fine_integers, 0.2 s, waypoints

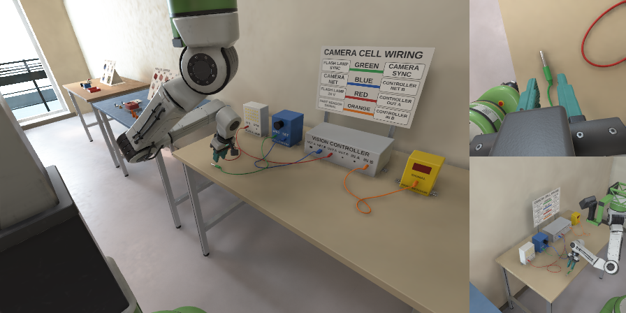R 522 282 65, 1 44 -90, 100 -3 0, 28. Base. Camera -10 -462 595, 55 66 -51, 73 -68 -8
52173,28212,6490,-20014,-19388,-4617,2799,0,0,0

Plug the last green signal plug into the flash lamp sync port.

52141,28350,6197,-19834,-19538,-4567,2799,-1,-2,-1
